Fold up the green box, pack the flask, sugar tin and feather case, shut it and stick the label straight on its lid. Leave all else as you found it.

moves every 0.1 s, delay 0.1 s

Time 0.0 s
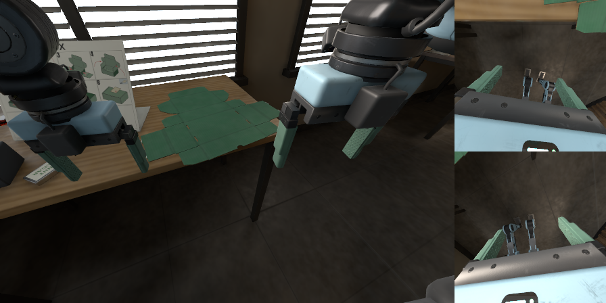C543 R533548294499600500599501516110e609511285 L446562299500600500599500515110e382520257 E491543

hold
R500498500e499503503 L500498500
R500493500e497508508 L500493500e500505503
R500488500e495507510 L501487499e501506505
R500482500e494502509 L500482500e502499504
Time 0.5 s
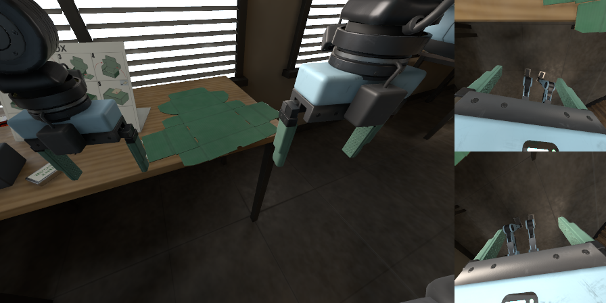C543 R533548295499600500599501516110e608517288 L446561300500600500599500515110e382524259 E491543

R500477499501500500500e493498508 L500477500e503493503
R500473499e492495507 L500473500501500500500e504491503
R500474500e492492505 L500474500e504489502
R500481500e495491503 L500481500e503489501
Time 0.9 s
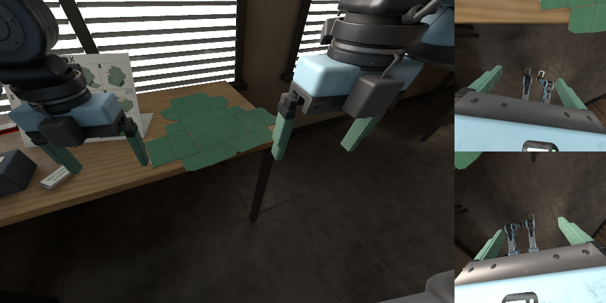C543 R533546297499600501599501516110e605523293 L445559302500600501599500515110e383529262 E491543

R500482500e496490502 L500481500e503488501
R500481500e496489502 L500481500e503487501
R500480500e496488501 L500481500e503486501
R500481500e497487500 L500481500e503486501
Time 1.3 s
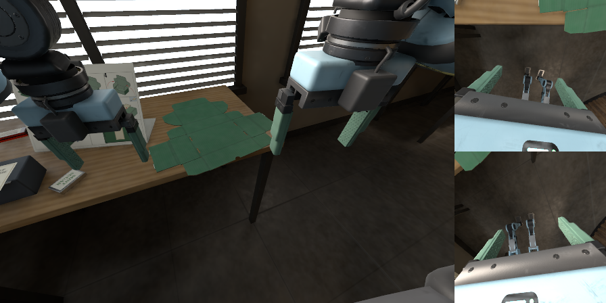C543 R533546299499600501599501516110e602528296 L445559304500600501599500515110e384532265 E491543

R500483500e498486499 L500483500e503487501
R500483500e499484498 L500483500e503488501
R500485500e500485498 L500485500e503489500
R500483500e500482497 L500482500e503487500
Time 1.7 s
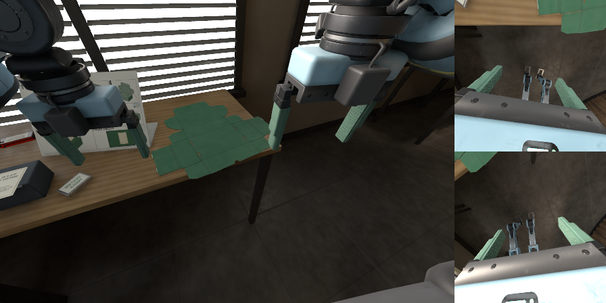C543 R532546301499600501599501516110e601528298 L445559307500600501599500515110e385534267 E491543

R500483500e500482497 L500483500e503487500
R500483500e500483497 L500484500e504487500
R500481500e500480496 L500481500e504486499
R500482500e500481496 L501482500e504486499
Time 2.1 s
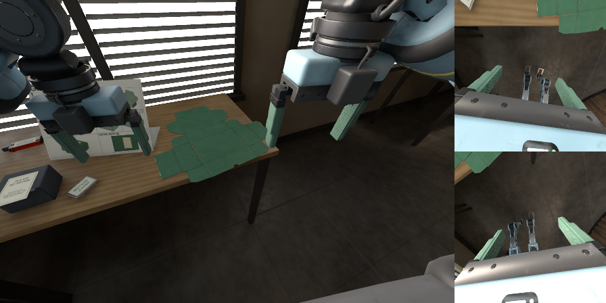C543 R532547304499600501599501516110e601530300 L444560309500600501599500515110e385537270 E491543

R500488501e501485496 L500488500e504490499
R500495501499500500500e501491497 L500495500499500500500e504498500
R500499501 L500499501e504503502
L500502501
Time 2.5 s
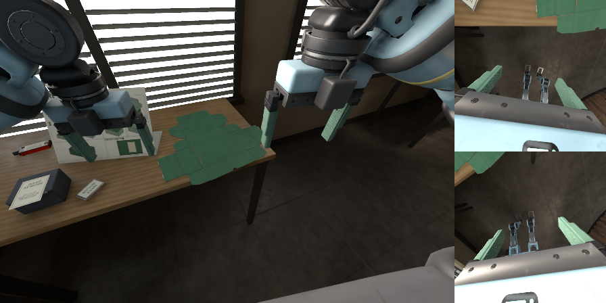C543 R531551308499600500599501516110e601532301 L444565313500600500599500515110e387543273 E491543

hold
L500497499
hold
hold
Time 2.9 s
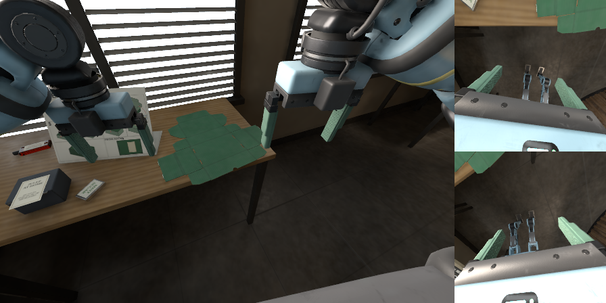C543 R531551308499600500599501516110e601532301 L444564313500600500599500515110e387543273 E491543

B503497502
B508492505
B512488509
B516484512
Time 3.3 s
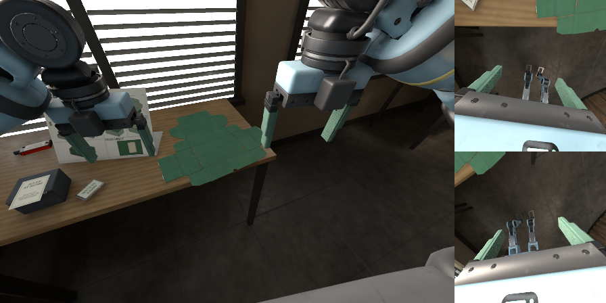C543 R531551308499600500599501516110e601532302 L444564313500600501599500515110e387543273 E491543

B520480514
B523477516
B526474519
B530471521
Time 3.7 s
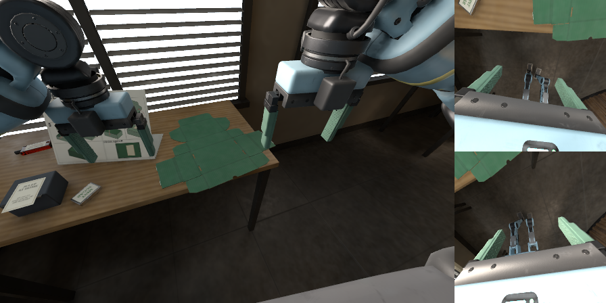C543 R531551308499600500599501516110e601532302 L444564313500600501599500515110e387543273 E491543

B532469523
B534467524
B536465525
B537464526
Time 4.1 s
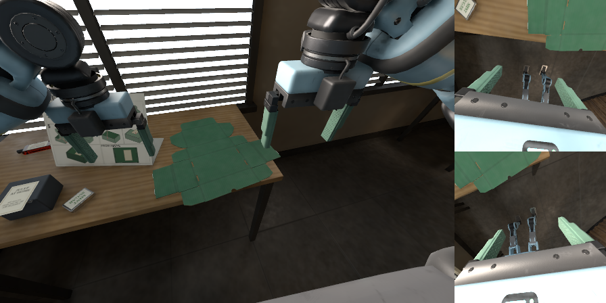C543 R531551308499600500599501516110e601532302 L444564313500600501599500515110e387543273 E491543

B538463527
B538463527
B537464526
B536465525
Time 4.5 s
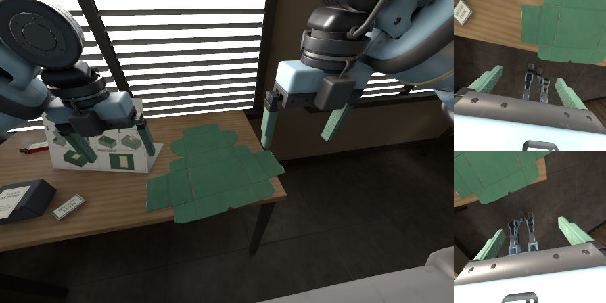C543 R531551308499600500599501516110e600532298 L444564313500600501599500515110e385543272 E491543

B535466524
B533468523
B530471522
B527473520
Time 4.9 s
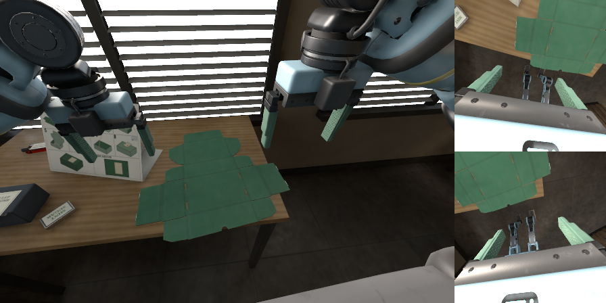C543 R531551308499600500599501516110e600532301 L444564313500600500599500515110e386543273 E491543

B524476517
B521479515
B517483512
B513487509
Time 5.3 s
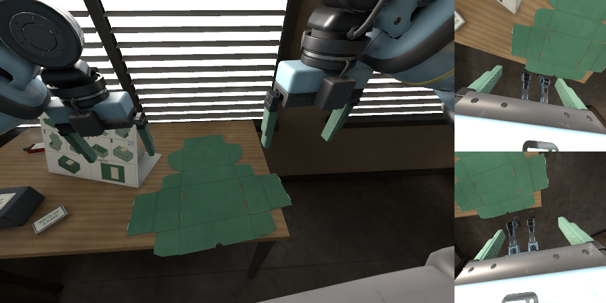C543 R531551308499600500599501516110e600532301 L444564313500600500599500515110e386543273 E491543

B509491507
B505495504
hold
hold
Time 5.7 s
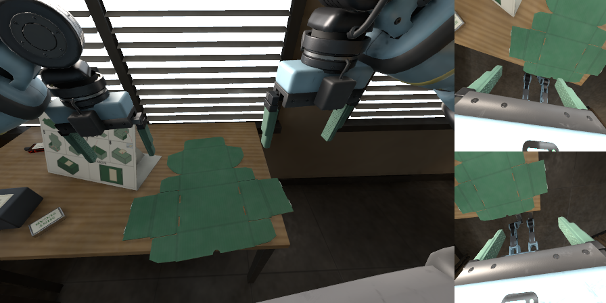C543 R531551308499600500599501516110e600532301 L444564313500600500599500515110e386543273 E491543

hold
hold
hold
E502500
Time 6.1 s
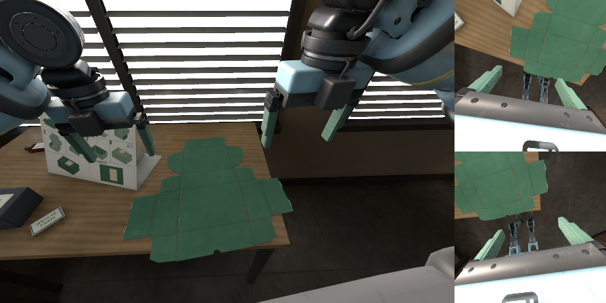C543 R531551308499600500599501516110e600532301 L444564313500600500599500515110e387543273 E491543

E519503
E549507
E580512
E600515
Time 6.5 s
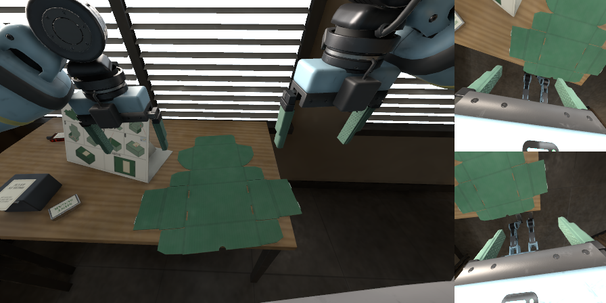C545 R544550302499600500600501499110e611531284 L458563321500600500600500499110e395542291 E500545

E598515
E576512
hold
hold
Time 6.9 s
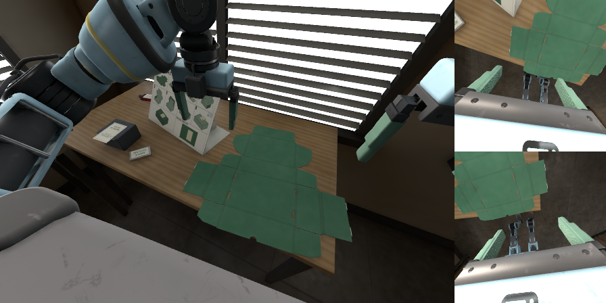C548 R566549282499600500593501464110e623530242 L493562331500600500593500464110e424541325 E521548

hold
hold
hold
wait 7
L509514502501512497494e495498499
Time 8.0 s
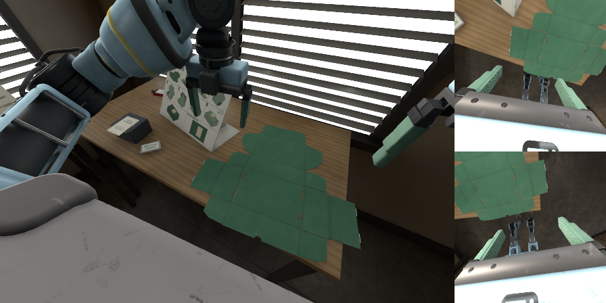C548 R567549281499600501593501462110e623530239 L495562331500600500592500462110e426541326 E522548

L518528504503524493489e493498499
L521533505504529491500e493505499
L521532504504529491494e498516500
L522531504504529491500
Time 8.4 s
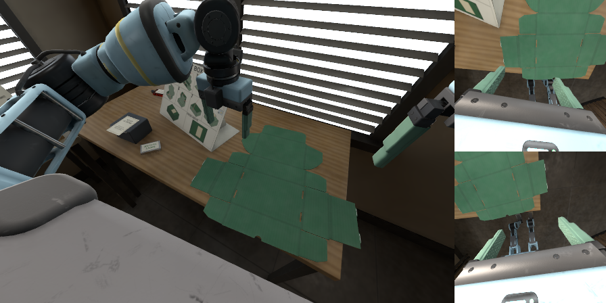C548 R567549281499600501593501462110e623530239 L503574332511599503574494433093e424544326 E522548

L522533504503529492494
L521532504504529492500
L521532503504529491494
L521532502503529491500
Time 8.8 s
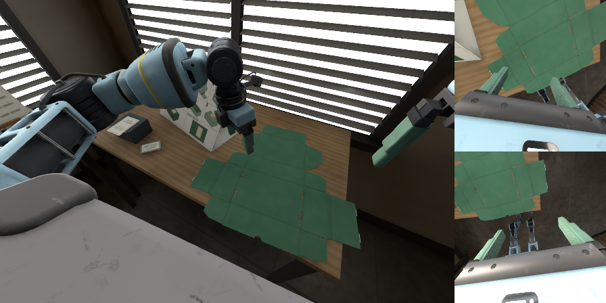C548 R567549281499600501593501462110e623530239 L511586334522598501542491410087e425552326 E522548

L521532502504528492495
L520532503504528492500e507518498
L520531502504529491494e509517498
L520531502504529491500
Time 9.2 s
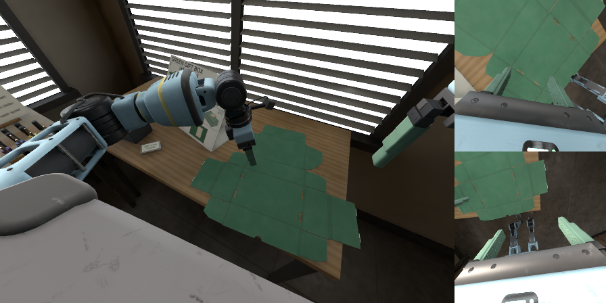C548 R567549281499600501593501462110e623530239 L522602335534594492493494400070e428563325 E522548

L518530502504527492500
L511518501502516495500
L504505500501505498500
hold
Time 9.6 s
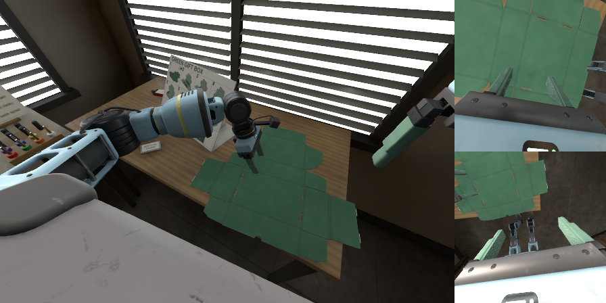C548 R567549281499600500593501462110e623530239 L528612335539591484463500407070e432568324 E522548

hold
hold
hold
hold
R498501500500500501500 L500500500
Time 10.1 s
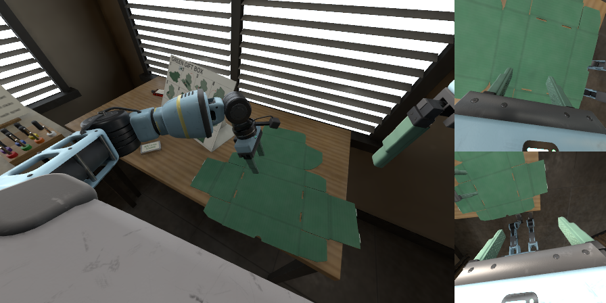C548 R567549281499600501593501462110e623530239 L528612336539591484463500407070e432568324 E522548

R496502500500501502500
R493503500499502504500
R490503500499503506500
R487504500499504508500e500502500
